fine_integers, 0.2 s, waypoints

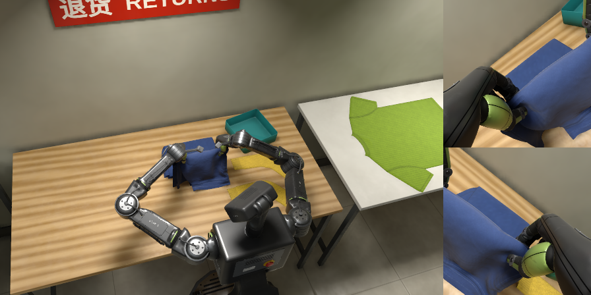R 527 -39 192, -1 14 -99, 99 13 1, 6, tips 17 38 124, 18 60 126, 4 58 125, -13 54 123, -28 53 109. L 527 140 192, -2 -13 -99, -99 16 -1, 8, tips 17 -38 124, 20 -62 125, 4 -60 125, -13 -57 122, -28 -57 109. Base. Camera -585 439 1673, 59 -26 -77, -32 -95 8
52700,-3910,19238,-19984,-22905,-1485,581,1681,3830,12390,1847,6001,12633,418,5822,12533,-1330,5384,12305,-2793,5295,10925,52674,14024,19224,19717,-23149,1392,767,1668,-3840,12351,1993,-6165,12548,403,-6050,12503,-1303,-5697,12189,-2787,-5715,10924,0,0,0

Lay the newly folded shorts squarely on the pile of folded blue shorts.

53675,-3970,18454,-19965,-22855,-1358,0,1881,6858,10957,1940,3827,11733,395,5014,12182,-1275,5089,12195,-2776,5319,10921,53616,13995,18468,19652,-23070,1330,0,1877,-6749,10940,1978,-4354,11858,434,-5175,12146,-1277,-5554,12124,-2777,-5758,10926,-2,3,-1
